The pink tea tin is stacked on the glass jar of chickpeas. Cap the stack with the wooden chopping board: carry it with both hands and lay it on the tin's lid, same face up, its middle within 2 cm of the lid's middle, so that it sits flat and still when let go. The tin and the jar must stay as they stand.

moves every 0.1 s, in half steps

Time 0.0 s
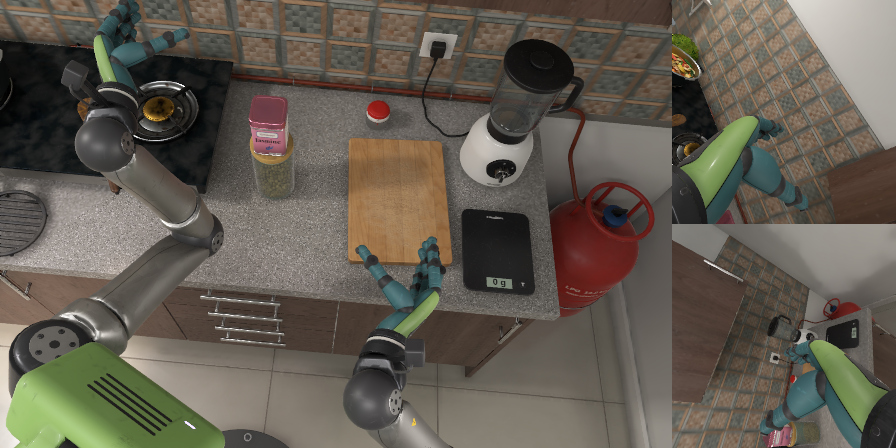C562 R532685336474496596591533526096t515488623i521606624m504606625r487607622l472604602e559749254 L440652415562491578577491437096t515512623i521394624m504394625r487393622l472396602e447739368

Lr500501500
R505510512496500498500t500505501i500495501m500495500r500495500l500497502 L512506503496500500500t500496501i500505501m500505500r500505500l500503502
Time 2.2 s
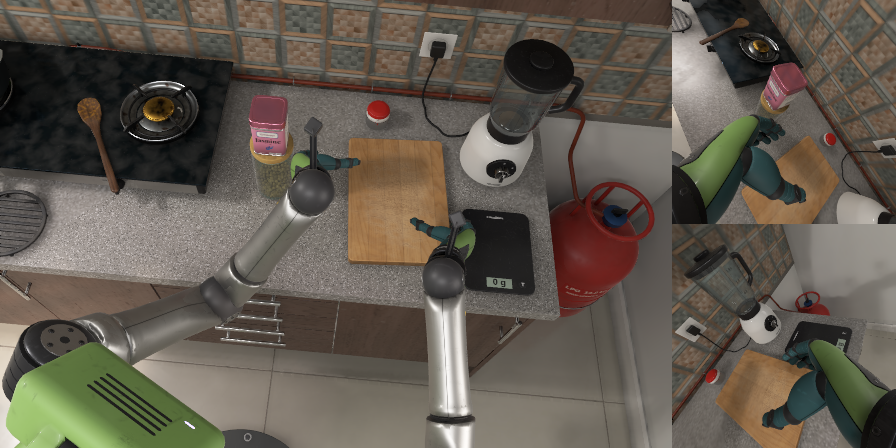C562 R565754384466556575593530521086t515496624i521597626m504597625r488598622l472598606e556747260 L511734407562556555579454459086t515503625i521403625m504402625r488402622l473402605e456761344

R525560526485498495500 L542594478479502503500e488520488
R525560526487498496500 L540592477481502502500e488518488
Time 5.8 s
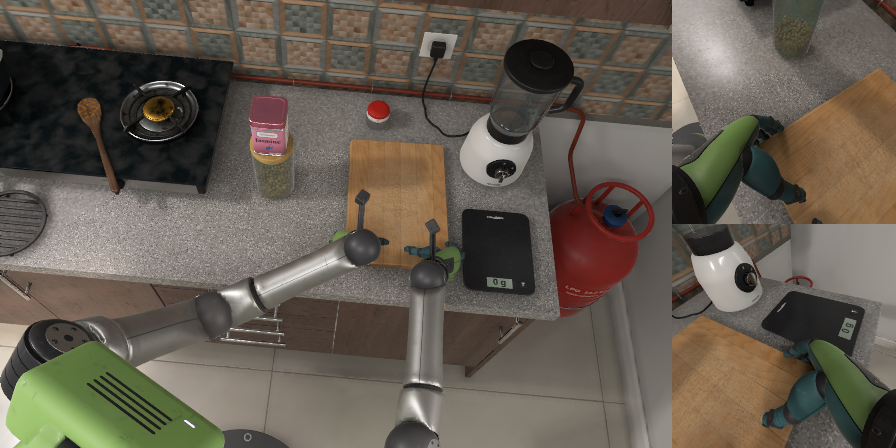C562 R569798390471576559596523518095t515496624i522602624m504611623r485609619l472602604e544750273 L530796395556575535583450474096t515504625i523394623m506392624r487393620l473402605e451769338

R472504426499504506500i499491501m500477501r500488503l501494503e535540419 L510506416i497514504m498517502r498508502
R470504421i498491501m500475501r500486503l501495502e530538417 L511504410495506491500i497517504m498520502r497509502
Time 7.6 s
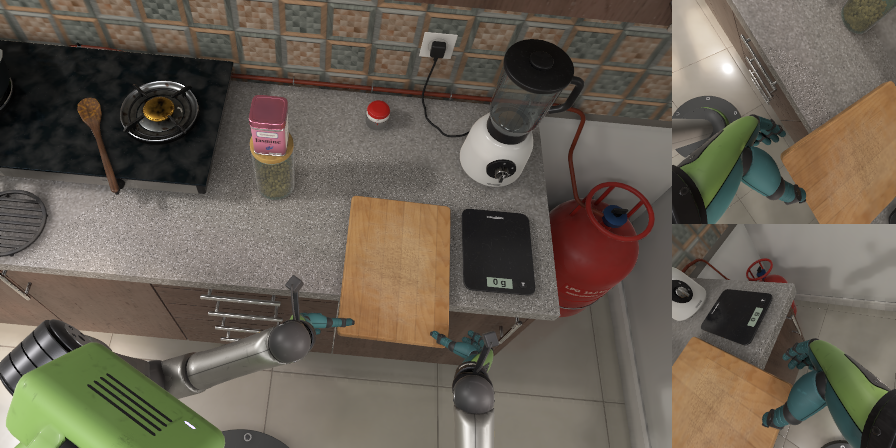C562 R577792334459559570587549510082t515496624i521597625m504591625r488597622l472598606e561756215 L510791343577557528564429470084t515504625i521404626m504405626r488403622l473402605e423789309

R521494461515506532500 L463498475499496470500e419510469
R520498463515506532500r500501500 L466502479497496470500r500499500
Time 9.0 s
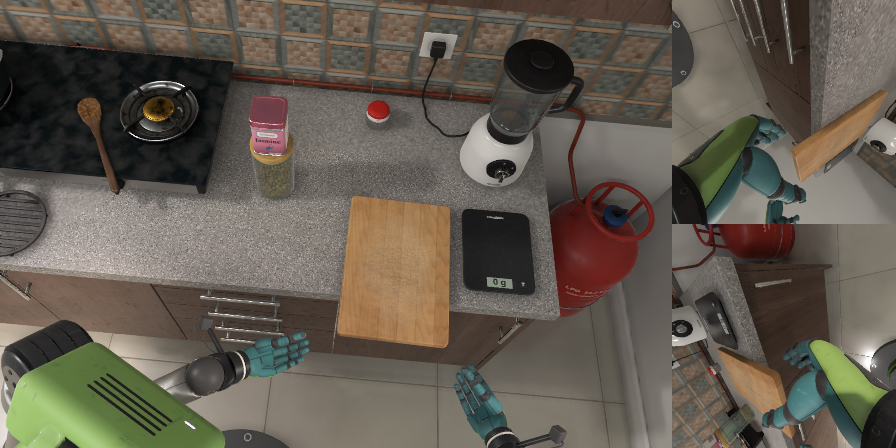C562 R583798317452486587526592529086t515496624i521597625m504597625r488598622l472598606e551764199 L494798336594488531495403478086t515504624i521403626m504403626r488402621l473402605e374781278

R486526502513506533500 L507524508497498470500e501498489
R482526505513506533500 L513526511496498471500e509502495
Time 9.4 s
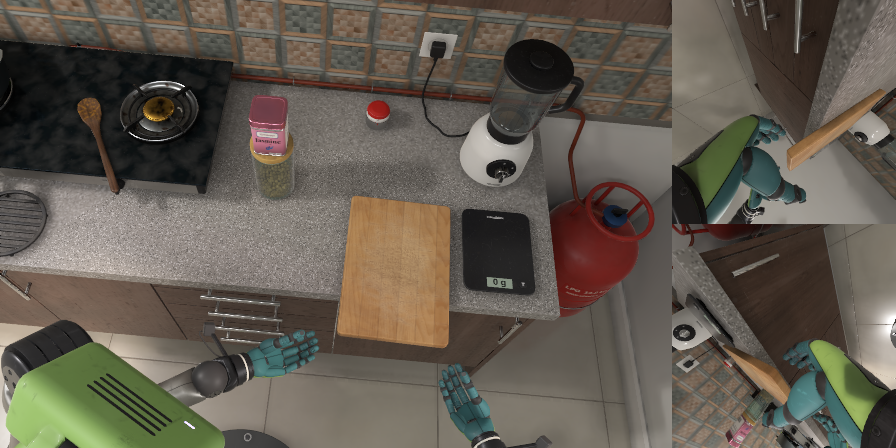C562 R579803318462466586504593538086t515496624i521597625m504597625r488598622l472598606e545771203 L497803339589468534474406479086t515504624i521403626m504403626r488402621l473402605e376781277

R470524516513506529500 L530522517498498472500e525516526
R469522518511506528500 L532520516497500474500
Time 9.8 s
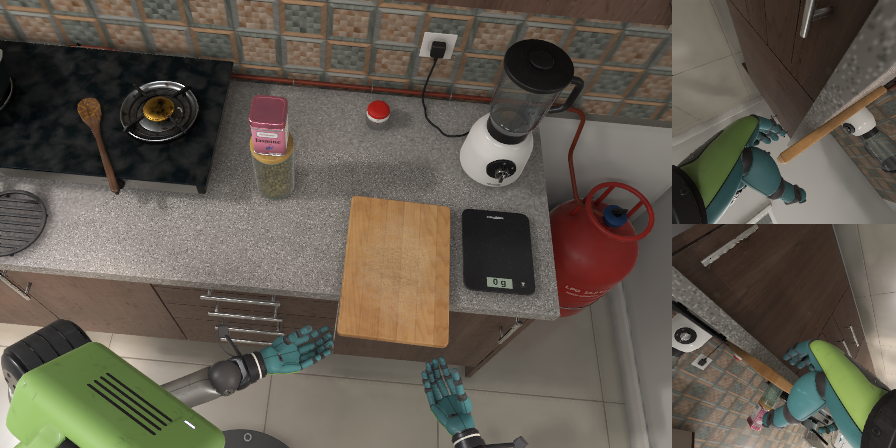C562 R574806322473454584489589545086t515496624i521597625m504597625r488598622l472598606e537777208 L503807343581454535458411480086t515504624i521403626m504403626r488402621l473402605e382785283

R487506509504502511500 L514506507497500492500
L507502504499500497500
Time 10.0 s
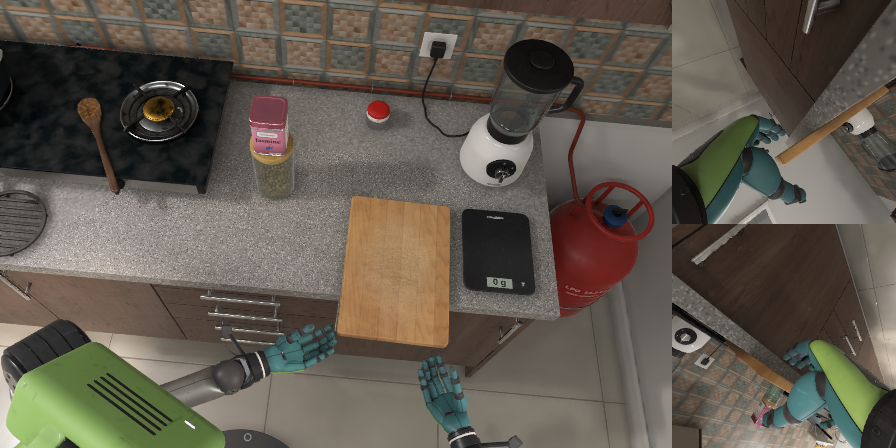C562 R573807323475452584486588546086t515496624i521597625m504597625r488598622l472598606e536778209 L505807343580452535456412481086t515504624i521403626m504403626r488402621l473402605e383786285

hold
hold
R499500502t500501500i500499500 L504500502i500499500r500501500l500498499
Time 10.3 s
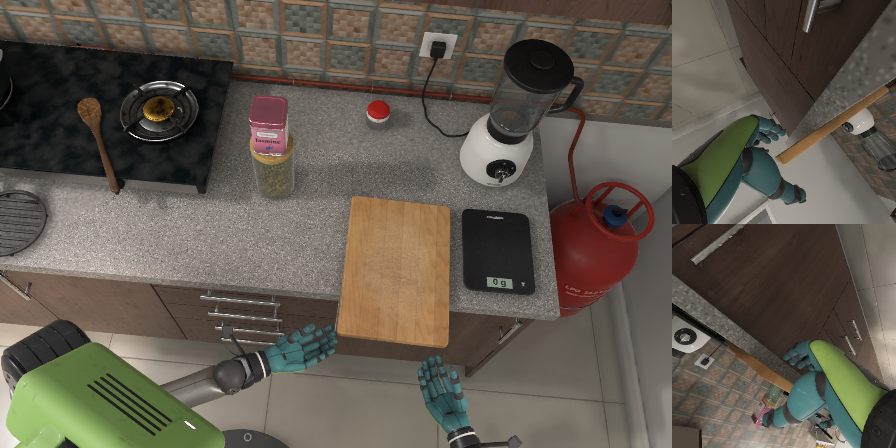C562 R573807323475452584486588546086t515496624i521597625m504597625r488598622l472598606e536778209 L505807343580452535456412481086t515504624i521403626m504403626r488402621l473402605e384786285

R493500519t500507500i500493500m500494500r500494500l501495502 L520500510t500494500i500505500m500505500r500507500l500502501
R487500540t500512500i500488500m500489500r500489500l501490503 L540500518t500489500i500511500m500511500r500512500l500507503
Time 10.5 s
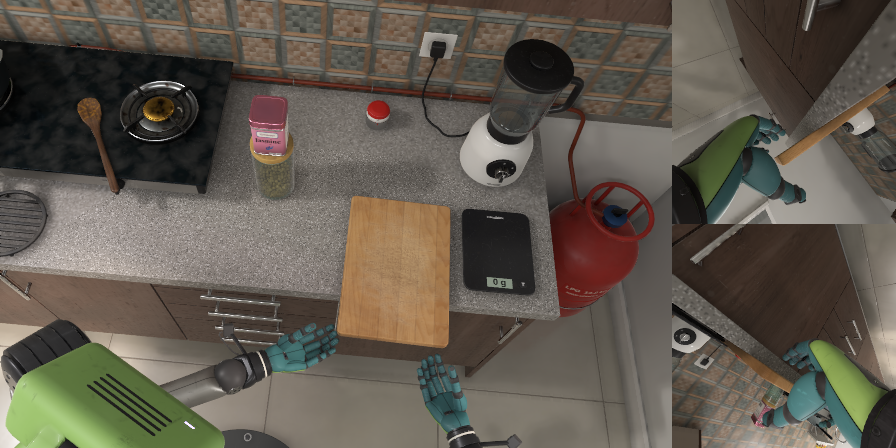C562 R572807323475452584486588546085t515497624i521596625m504597625r488598622l472598606e536778210 L505807344580452535456412481086t515504624i521403626m504403626r488403621l473401605e385786286

R483498556500502500500t500512500i500488500m500488500r500489500l500490503 L557500525500502500500t500489500m500511500r500513500
R480496564t500512500i500488500m500488500r500489500l500491501 L565498527t500489500i500510500m500512500r500512500l500508503
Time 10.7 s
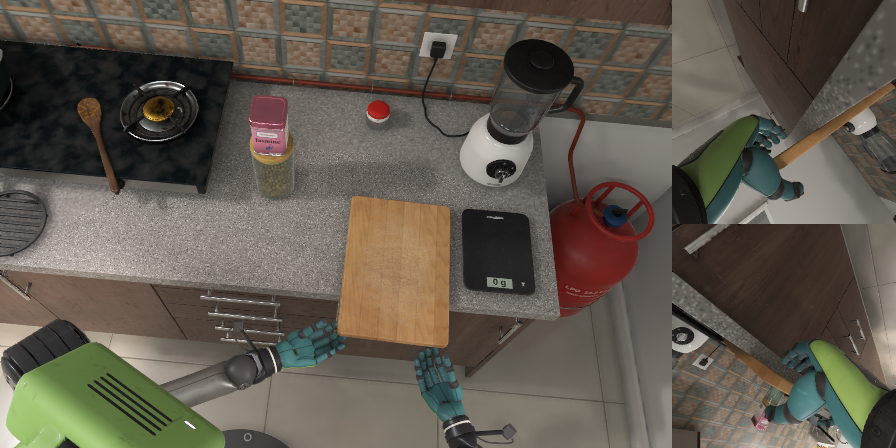C562 R571807329475452584486588546069t515505624i521588625m504590626r488590622l473590608e535779214 L511807346580452535456412481071t515496625i521411626m504411626r488411621l472405607e391788289

R480500564500502500500t500511500i500488500m500488500r500488500l500490500 L562498528500502500500t500489500i500510500m500512500r500512500l500510501
R483500556t500511500i500488500m500488500r500488500l500488500 L556500523500502500500t500490500i500510500m500512500r500512500l500514501
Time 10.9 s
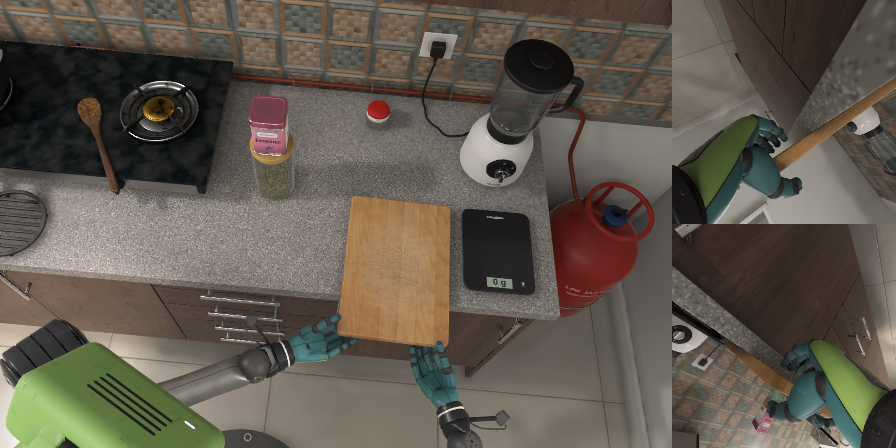C562 R568807337476452584487588547052t515513624i521579625m504581626r488582622l473583609e535780220 L519807350580451535455413481055t515489625i521418626m504419626r488420621l473412609e397790292

R487500545500502500500t500510500i500488500m500487500r500488500l500488500 L542500518t500490500i500511500m500513500r500512500l500512500
R491500531t500509500i500488500m500487500r500488500l500487500 L531500513500502500500t500491500i500513500m500513500r500512500l500511500
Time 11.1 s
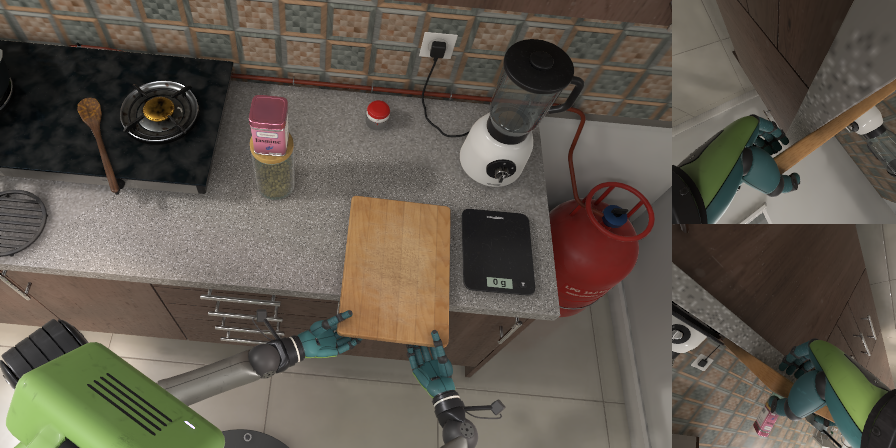C562 R567806341476451584487587547041t515518624i521574625m504575626r488576622l472577609e534780224 L523807352580451534455413481045t515484625i521422626m504425626r488426621l473420609e402790295

R496500518t500499500i500494500m500494500r500493500l500494500 L517500506t500495500i500514500m500512500r500510500l500512500
Rt501509498i500498499m500501499 Lt500494499i500504499m500502499r500503500l500509500
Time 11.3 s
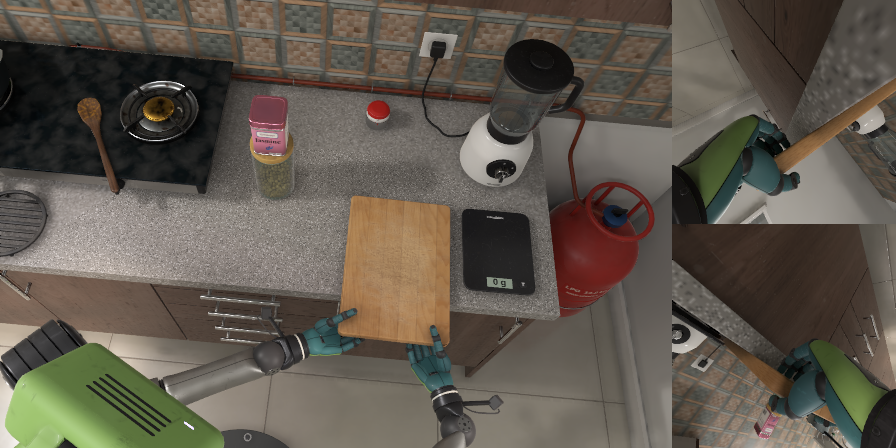C562 R566806344477452584487587547034t515519625i521568626m504568626r488569622l472569609e534780225 L526807353581451534455413481038t516483625i521430626m504430626r488433622l473426609e403790296

Rt502527493i500491497m500499498 Lt501475494i499509497m500505497r500503499
Rt504542485i500484494m500494497 Lt503459486i499516494m501509495r500503499
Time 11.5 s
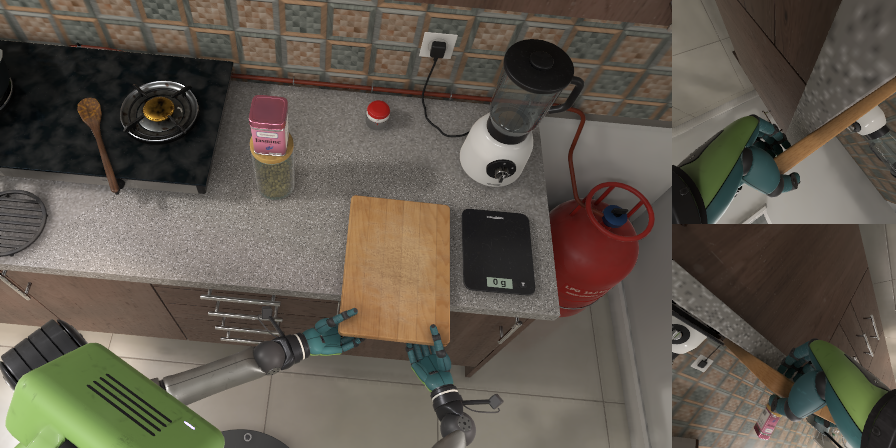C562 R566806345477452584487588547031t516522623i521567625m504568625r488567622l472569609e534780226 L526807353581452534456412481035t516481624i521431626m504431626r488434622l472433609e403790296

Ri499482493m500492496 Lt504458484i499520493m501512495r500506498
Rt502531488i499475491m500486495r501492498l500498500 Lt504466487i499524491m501518493r501509497l500501500
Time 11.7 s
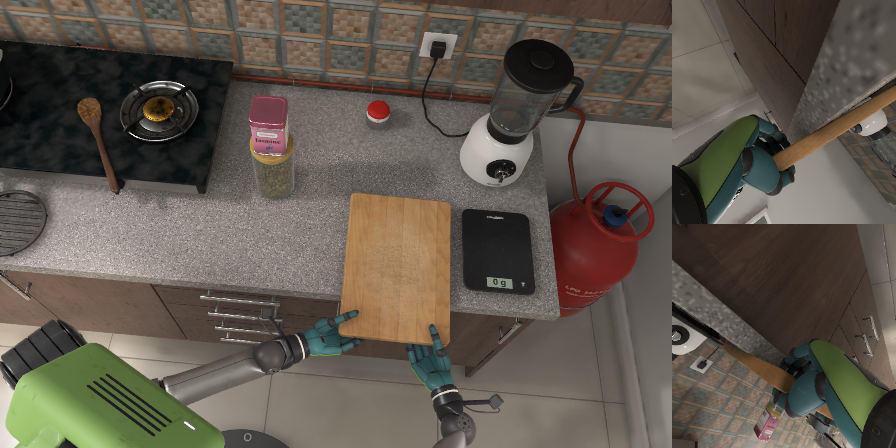C562 R566806345477453585488588546021t516532621i521568625m504569625r488568622l472569609e534779225 L526807353582453534457411481024t515469621i521432625m504430626r487431622l472433609e403790296

Rt502529488i499474491m501484495l500495500 Lt504472490i499523492l500503500
hold
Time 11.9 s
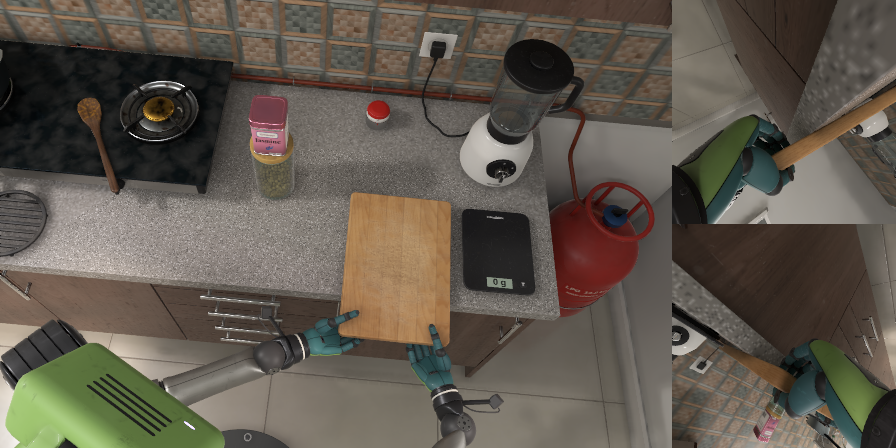C562 R566807345477453585488588545021t516531622i522567625m504568625r488567622l472567609e535779225 L526807353582455534458411482023t515469621i521433625m505430626r488432622l472434609e403790295

Rr500492498
hold
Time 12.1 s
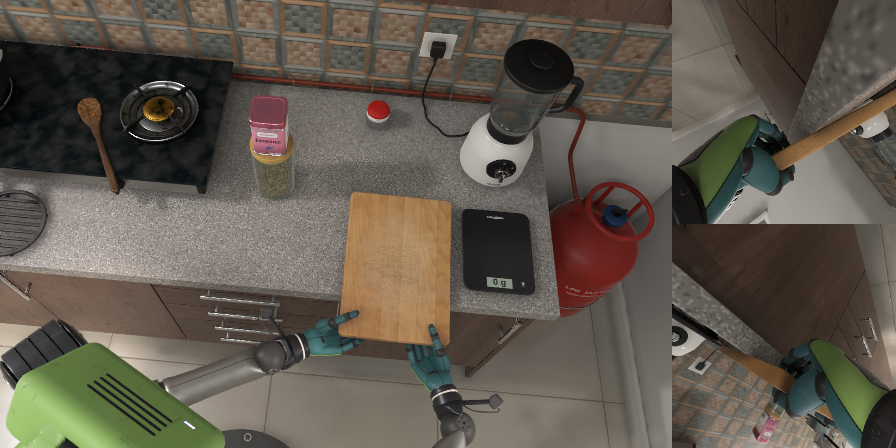C562 R566807345476454585488589545020t516531622i523566625m505567625r488566622l472564609e535779225 L526808353582455534459411482023t515470621i521433625m505431626r488432622l472436609e404790295

hold
R497484501 L502482501
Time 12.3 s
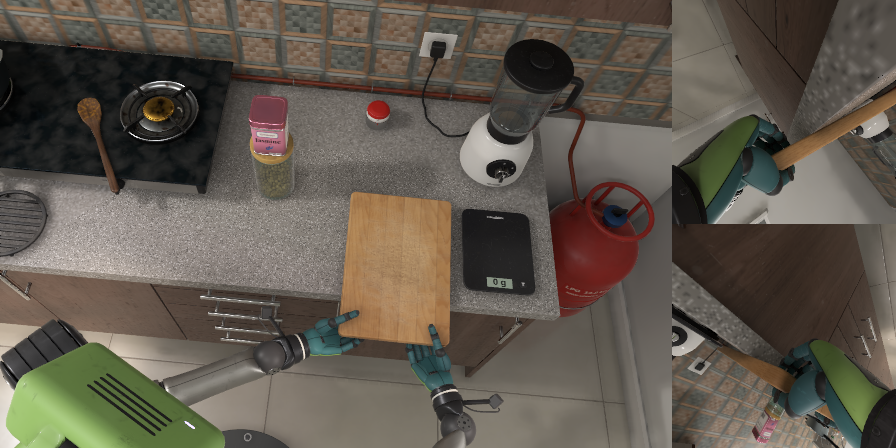C562 R566807345476454585488589545020t516531622i523566625m505567625r488566622l472564609e535779225 L526808353582455534459411482023t515470621i521433625m505431626r488432622l472436609e404790295

R497466501 L501464503
R497438501 L501436503
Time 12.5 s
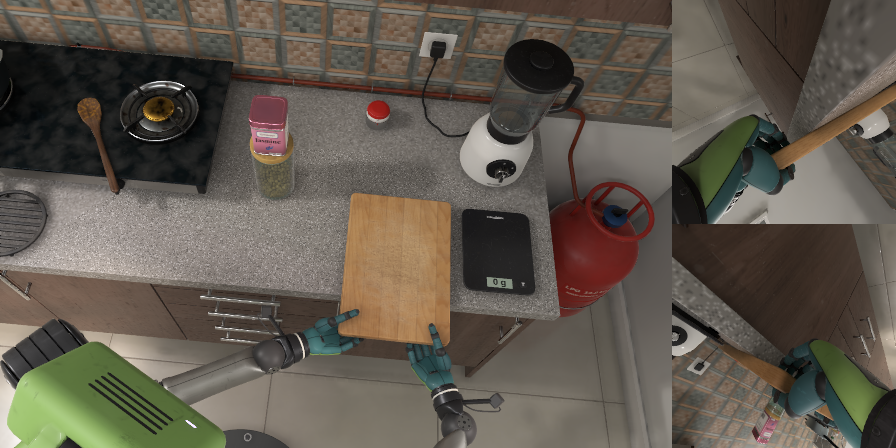C562 R566805345476455586488589543021t516531622i523567625m505568625r488566622l472564609e536779223 L526806353583456534459410482022t516468621i521432625m505430626r488432622l472436609e403790294

R499418502512500503500 L501414503505500489500e504500482
R499412502515500505500 L503406504e513498469
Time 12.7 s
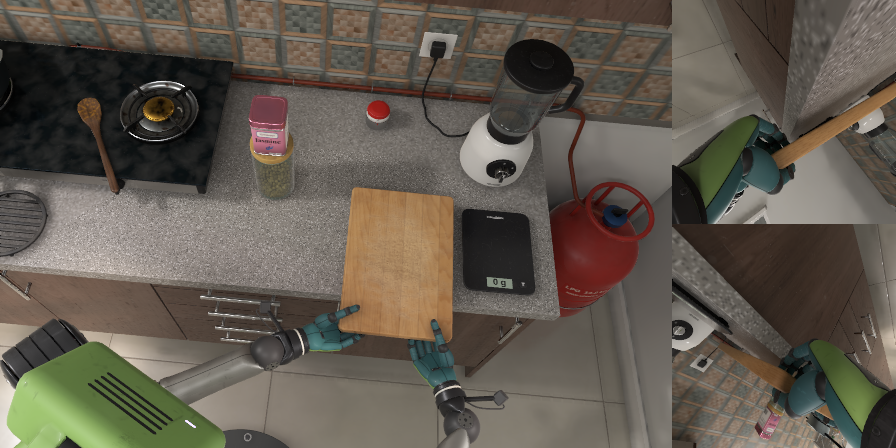C562 R566797345476455586489589543021t516531622i523566625m505568625r488566622l472564609e538777219 L526798353583455534459411482022t516468621i521432625m505430626r488432622l472436609e403790292

R499418502 L503412504t503474491
R500432500 L502428501
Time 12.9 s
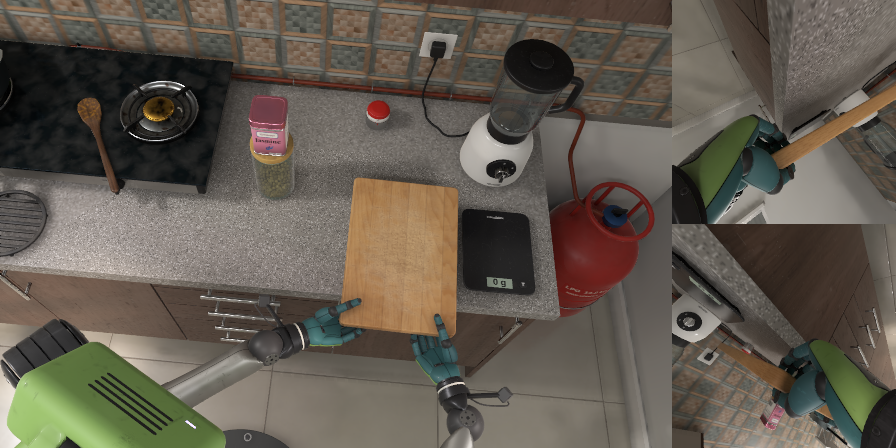C562 R566788345477454586489589545021t516531622i523566625m505568625r488566622l472564609e541775217 L526789353583455533459411482022t516468621i521432625m505430626r488432622l472436609e406790287

R498450499t501529488i497475490m500485494r501492497 L500446500
R498472499 L500468500
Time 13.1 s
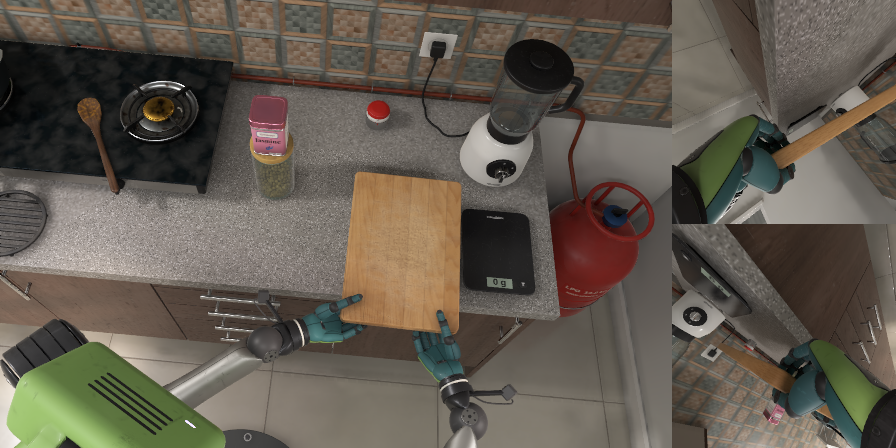C562 R566783345477454586489589545021t516531622i522566625m505568625r488566622l472564609e543774215 L526784353583455533459411481022t516468622i521432625m504430626r488432622l472436609e407790286

Lt503474490i499524491m500519492l500499500
hold
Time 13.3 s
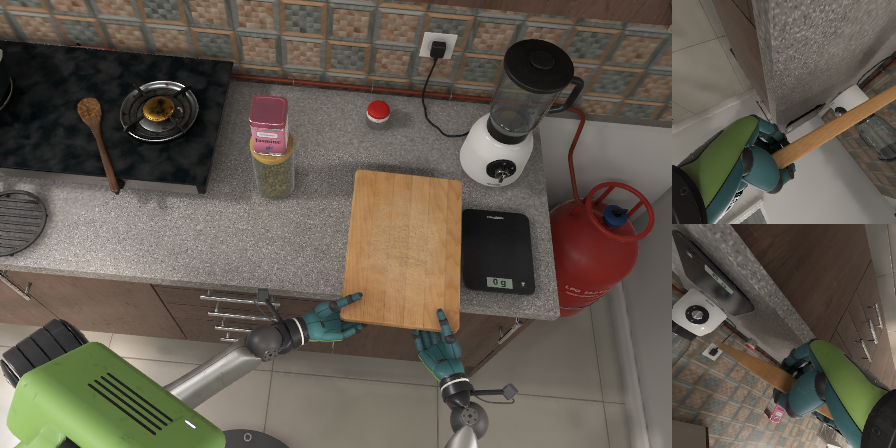C562 R566782345477454586489589545021t515531622i520567625m504568625r488566622l472564609e544774215 L526782353583455533459411481022t516468622i521432625m504430626r488432622l472436609e407790285

hold
hold
hold
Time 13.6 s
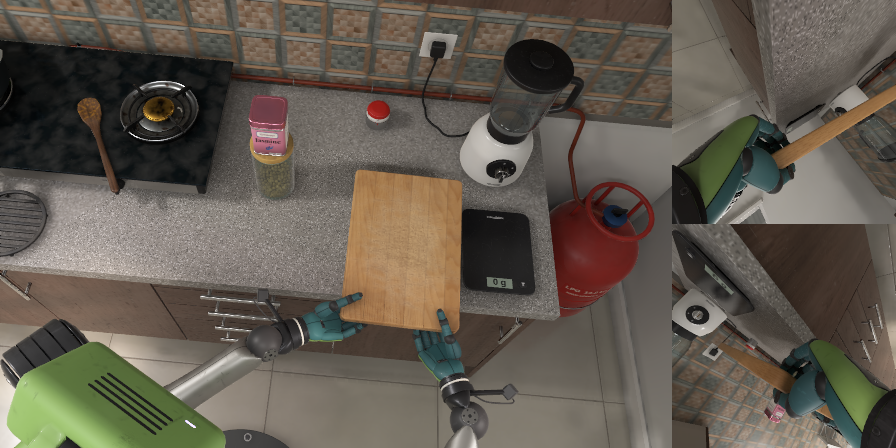C562 R566782345477454586489589545021t515531622i520567625m504568625r488566622l472564609e544774215 L526783353583455533459411481022t516468621i522432625m504430626r488432622l472435609e407790285

R498476504 L503474504t503475491i499523492l500501500e491502522
R497452510 L502450510e497502525
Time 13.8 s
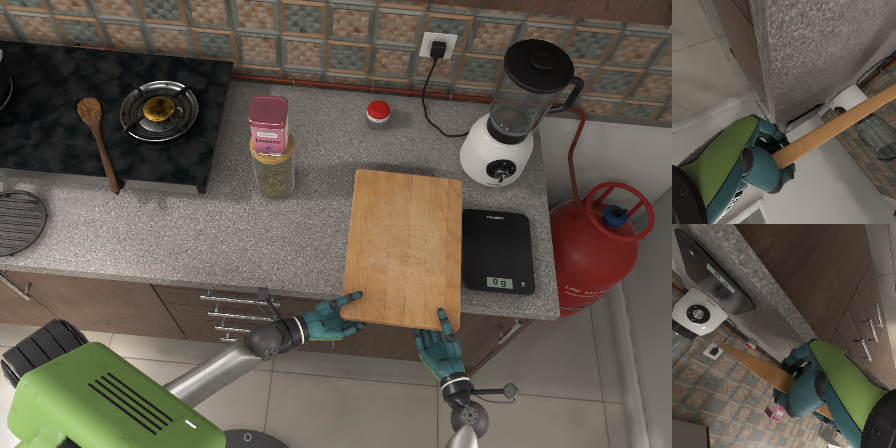C562 R566781345477454586489589545021t515531622i520567625m504568625r488566622l472564609e544773215 L526781353583455534459411481022t516468622i522432625m504430626r488432622l472435609e407790286

R497422519 L500420518e506504528
R495404524 L498402523e512504535
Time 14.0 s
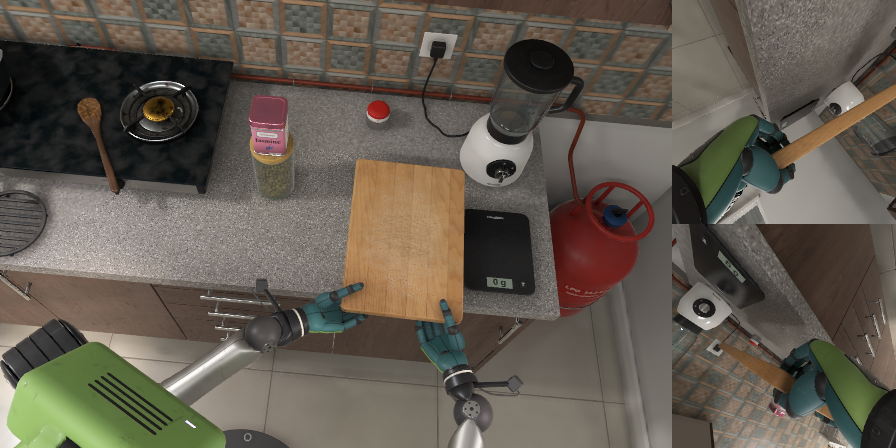C562 R566771348477454586489589545021t515531622i520567625m504568625r488566621l472564609e548770215 L526771356583455533459411481022t516468622i522432625m504430626r488432622l472436609e408790288

R490394529t502528489m500484494r500493498 L493394528e516504541
R484394532 L487394531500500491500e518502545
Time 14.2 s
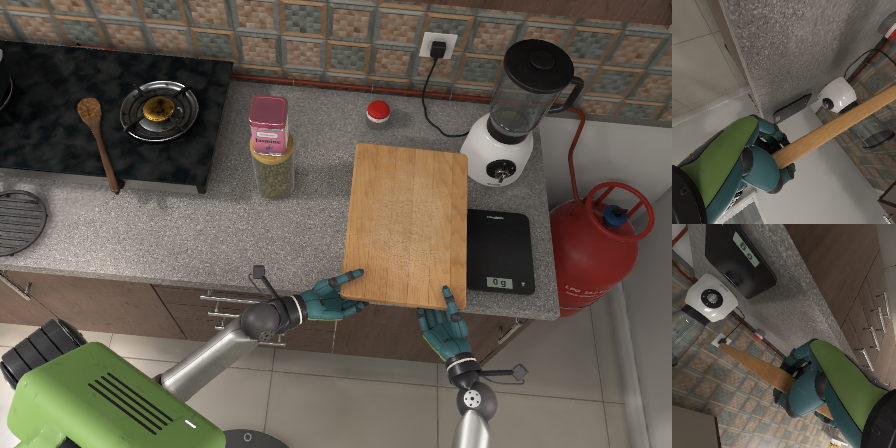C562 R565760351477454586489589545021t515531622i519567625m504568625r488566621l472564609e553765216 L525760359583455534459411482022t516468622i522432625m504430626r488432622l472436609e411791292

R478398536509496504500 L481398535e517500546
R471400541 L473402540e517500551
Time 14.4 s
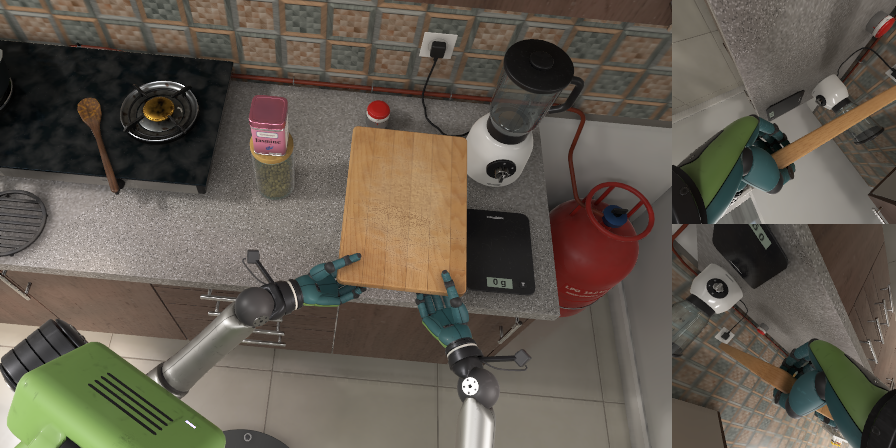C562 R563752354477454586489589544021t514531622i519567625m504568625r487566622l472564609e558760219 L524752362583456534459410482022t516468622i522432625m504430626r488432622l472436609e414791297

R462406546508496506500 L465408545501498489500e508498555
R452410548 L455412547e500496563
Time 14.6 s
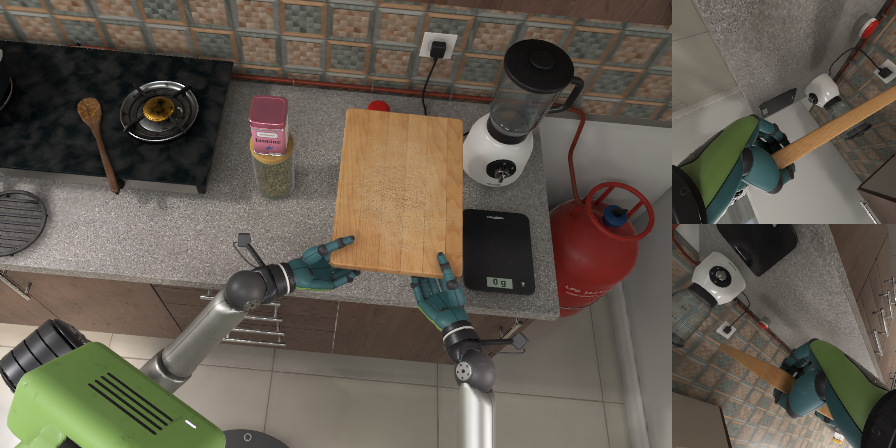C562 R559740360476455586488589543021t514531622i519567625m504568625r487567622l472564609e562755223 L519740368582456535459410482022t516468622i522432625m504430626r488432622l472436609e416790304

R442418550 L445422549500500491500t504476491i498524491m501520491r500511496e488492565
R434428552508496506500 L437432551500500491500
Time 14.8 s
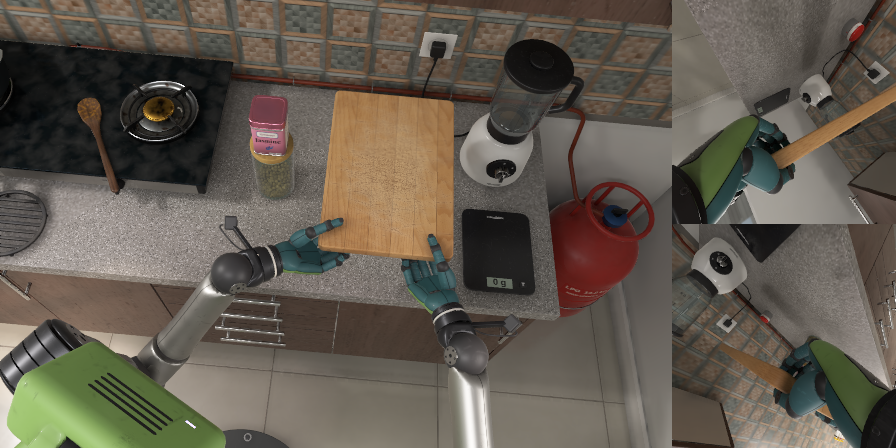C562 R553733365476456586488590543021t514531622i519567625m504569625r487567622l472564609e565751229 L513733373582456536459410483022t516468622i522432625m504430626r488432621l472436609e416789312

R426438555 L429442554500498491500
R419446556508496506500e468520578 L422450555500498491500
